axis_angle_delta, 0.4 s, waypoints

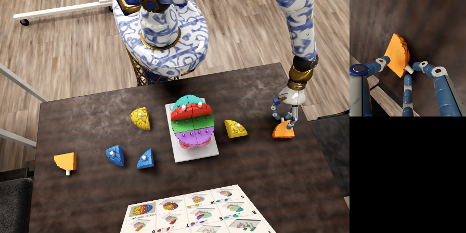R 536 335 773, 46 -21 -86, -78 38 -50, 46, tips 0 -51 146, 18 11 147, -18 11 147. Base. Camera 635 -189 1566, -36 14 -92, 43 90 -3

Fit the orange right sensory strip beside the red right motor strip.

position: 0.3 -0.2 -0.6; rotation: 0.43 -0.77 0.47 0.1; gripper: 4.6; thumb: 0.0 0.0 0.0; index: 0.0 -0.1 0.0; middle: 0.1 -0.1 0.0
base: 0.0 0.0 0.0
